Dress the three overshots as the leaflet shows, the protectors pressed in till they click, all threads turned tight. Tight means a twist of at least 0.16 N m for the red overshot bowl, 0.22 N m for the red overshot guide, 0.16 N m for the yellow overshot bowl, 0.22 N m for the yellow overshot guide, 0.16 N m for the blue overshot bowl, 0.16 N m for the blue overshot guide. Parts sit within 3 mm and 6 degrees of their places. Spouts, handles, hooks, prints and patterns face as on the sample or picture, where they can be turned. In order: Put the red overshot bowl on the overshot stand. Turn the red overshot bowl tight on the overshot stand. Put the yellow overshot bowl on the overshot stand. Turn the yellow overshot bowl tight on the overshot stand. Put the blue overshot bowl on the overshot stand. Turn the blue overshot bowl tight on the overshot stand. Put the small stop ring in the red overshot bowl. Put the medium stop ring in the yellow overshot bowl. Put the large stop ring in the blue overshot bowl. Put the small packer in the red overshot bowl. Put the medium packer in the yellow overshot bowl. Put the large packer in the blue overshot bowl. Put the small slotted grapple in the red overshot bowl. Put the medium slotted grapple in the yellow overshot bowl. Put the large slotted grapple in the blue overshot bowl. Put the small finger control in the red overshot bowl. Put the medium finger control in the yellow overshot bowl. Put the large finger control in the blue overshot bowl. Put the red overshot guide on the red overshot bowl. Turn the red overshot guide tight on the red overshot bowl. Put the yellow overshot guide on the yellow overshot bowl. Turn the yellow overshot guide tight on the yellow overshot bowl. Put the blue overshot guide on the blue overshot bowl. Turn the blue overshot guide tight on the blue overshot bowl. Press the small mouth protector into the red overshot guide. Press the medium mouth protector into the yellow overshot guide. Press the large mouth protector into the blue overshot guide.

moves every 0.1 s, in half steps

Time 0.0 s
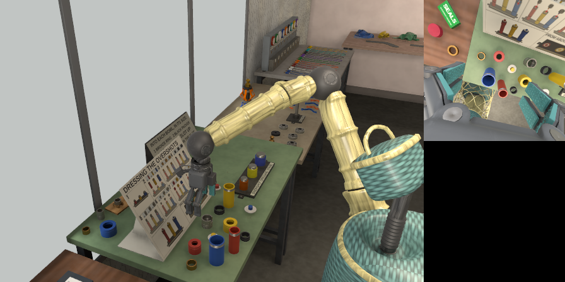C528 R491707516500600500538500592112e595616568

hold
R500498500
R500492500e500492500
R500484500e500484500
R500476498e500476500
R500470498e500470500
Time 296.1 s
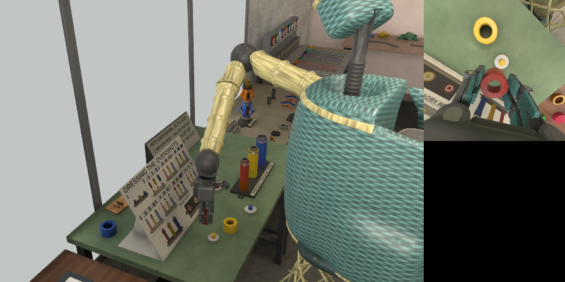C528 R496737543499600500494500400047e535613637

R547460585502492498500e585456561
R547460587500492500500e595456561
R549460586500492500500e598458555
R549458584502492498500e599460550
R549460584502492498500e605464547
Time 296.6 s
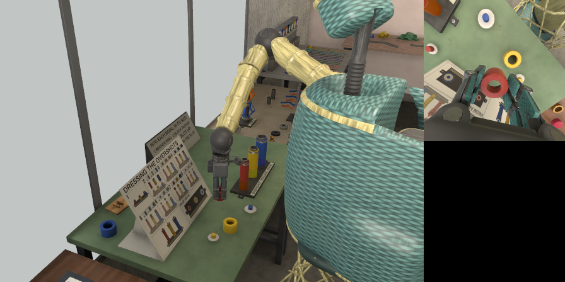C528 R509726566499600500502500400047e560602653

R547460585502492498500e610466544
R547460585502492498500e613468540
R547460585500492500500e620472534
R549460584500492500500e623476527
R549464586502492498500e625484525
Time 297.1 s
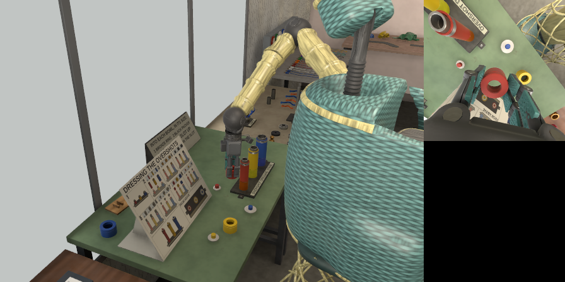C528 R522716589499600499509499400047e593594664

R547466589502492498500e624492519
R547474589502494498500e623502517
R549482588502494500500e622510511
R549492584502494500500e613520507
R542498573502496498500
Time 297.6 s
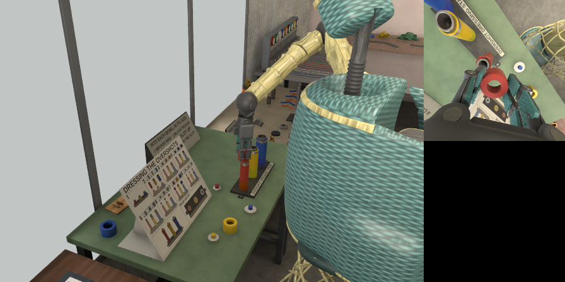C528 R534710613499600500516500401047e626596668

R526508550502498498500
R511516526
hold
R500502500
hold
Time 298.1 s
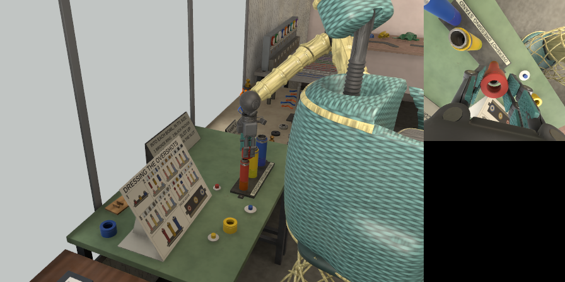C528 R538712620500600500517500401047e633598668

hold
R491506498500494500500
R485514495500490500500
R485516495500488500500
R491516498500488500500
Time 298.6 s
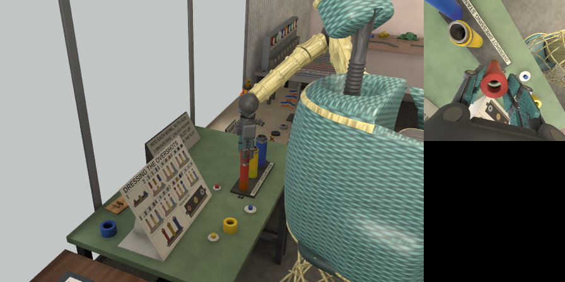C528 R536715619500600500522500403047e629598669

R498516498
R500516500
R500512500500498500500e501512504
R500510498
R500506498
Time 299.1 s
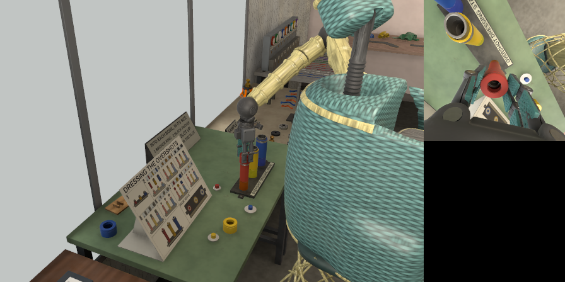C528 R536719619500600500526500404047e627601669

R500500498
hold
hold
R500500498500544500500
R500500498500588502500e504508501
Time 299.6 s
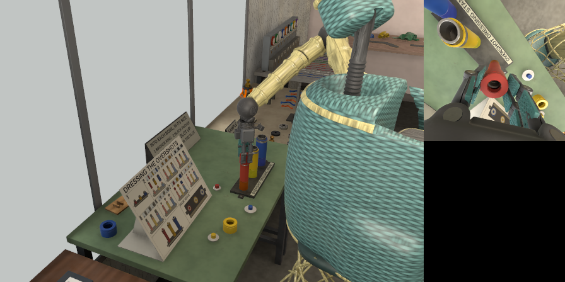C528 R536719619500600500505500400047e627600669

R500500498500604502500
R500500498500606502500e507512503
R500500498500606500500
R500500498500606500500e507512503
R500500498500606502500
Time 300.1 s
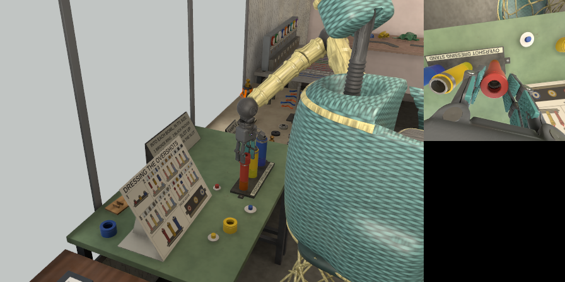C528 R536720619500600500420500440047e628603670

R500500498500606502500e509510502
R500500498500606502500
R500500498500604502500e504512501
R500500498500606502500
R500500498500606502500e509514502
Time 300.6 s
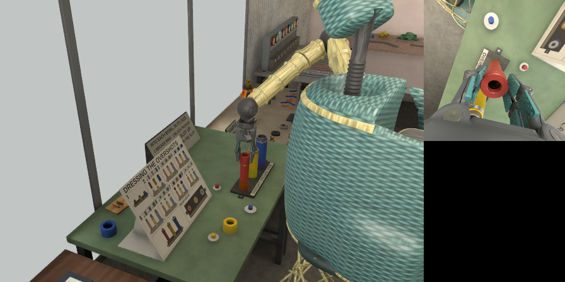C528 R536720619501600500406501534047e629605670

R500500498500606502500
R500500498500606502500e509512502
R500500498500606502500
R500500500502604502500e509512502
R500500500502606502500
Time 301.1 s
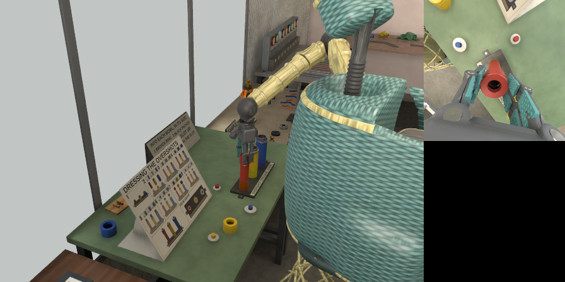C528 R536720619501600499476501597047e630608671

R500500500502606502500
R500500500502604502500e504510501
R500500500502604502500
R500500500502606502500e504510501
R500500500502606500500
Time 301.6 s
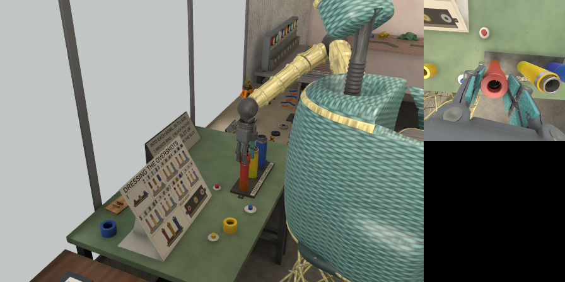C528 R536720619500600499568501574047e632610671

R500500500502606500500e500510500
R500500500502606500500
R500500500502606500500e498510500
R500500500502604500500
R500500500502604500500e498510500
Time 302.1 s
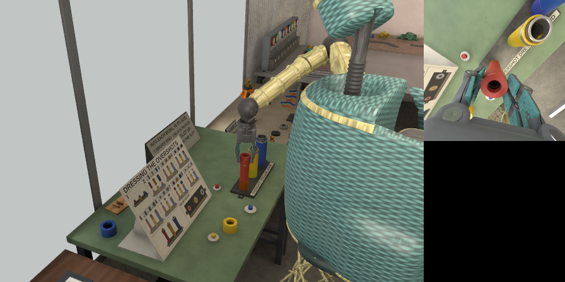C528 R536720619500600499599500485047e633612671

R500500500502600500500
R500500500502562500500
R500500500502522500500
hold
hold
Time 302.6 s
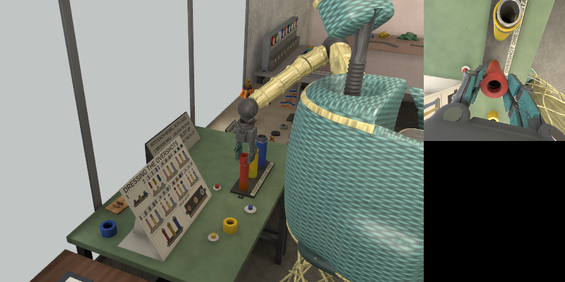C528 R536720619500600500586500450047e633613671

R500500500502500500510
R500500500502500500508
hold
R500500498500500500500
R500500498500494500500
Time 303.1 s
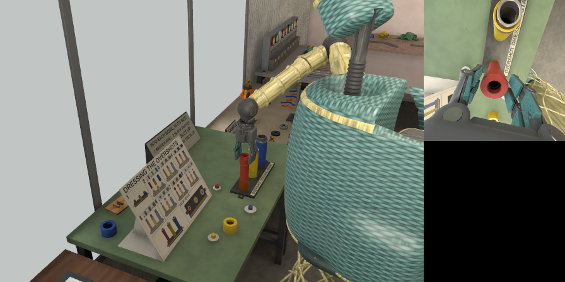C528 R536720619500600500587500450055e633613671

R500500498500458500500e500502500
R500500498500420498500
R500500500500402498500e498494500
R500498500500398500500
R500498498500400500500e498492498
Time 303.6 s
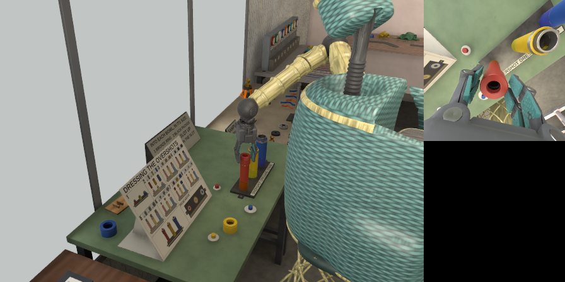C528 R536720619500600500597500524055e633612671

R500498498500400500500
R498500498500398500500e496494499
R498500498500398500500
R500500498502400498500e492494500
R500498498502400498500
